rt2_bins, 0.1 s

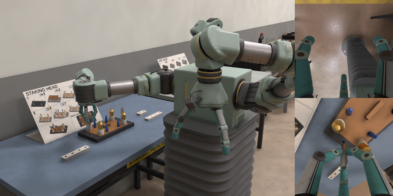R 175 -641 110, -1 0 -100, -18 98 0, 9, tips 0 -12 146, 11 6 146, -12 7 146. L 487 229 366, 0 0 -100, 51 -86 0, 142, tips 0 82 147, 71 -41 147, -71 -41 147. Base. Camera 1139 570 698, -74 -61 -30, -63 77 -2

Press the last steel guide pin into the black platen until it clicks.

0 128 128 128 128 128 128 255 128 128 128 128 128 128 128 128 128 128 128 128 128 128 128 0 128 128 128 128 128 128 128 128 128 128 128 128
